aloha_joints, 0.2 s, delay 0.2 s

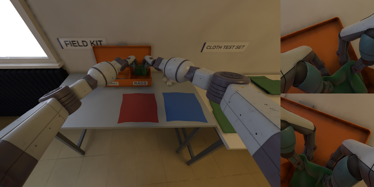R joints 98 21 -91 53 35 -13 61, 1073 -37 942, 44 30 -84, 84 19 51, 0, tips 22 50 151, 30 70 154, 6 70 153. L joints 88 20 -67 54 40 -21 36, 1070 46 942, 44 -29 -85, -85 17 -50, 0, tips 22 -49 154, 30 -69 155, 6 -66 155. Torso joints 482. Base. Head 0 45. Camera 196 0 1447, 71 0 -71, 0 -100 0
[1.536, 0.348, -1.169, 0.944, 0.703, -0.373, 0.628, 0.00, 0.022, -0.049, 0.154, 0.030, -0.069, 0.155, 0.006, -0.066, 0.155, 1.714, 0.363, -1.588, 0.917, 0.619, -0.227, 1.069, 0.00, 0.022, 0.050, 0.151, 0.030, 0.070, 0.154, 0.006, 0.070, 0.153, 0.482, 0.000, 0.000, 0.000, 0.001, 0.786]

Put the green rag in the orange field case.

[1.533, 0.349, -1.176, 0.945, 0.725, -0.384, 0.621, 0.00, 0.023, -0.060, 0.150, 0.030, -0.060, 0.152, 0.006, -0.063, 0.153, 1.721, 0.363, -1.618, 0.917, 0.661, -0.226, 1.061, 0.00, 0.024, 0.066, 0.145, 0.029, 0.058, 0.149, 0.006, 0.065, 0.151, 0.482, 0.000, 0.000, 0.000, 0.001, 0.786]
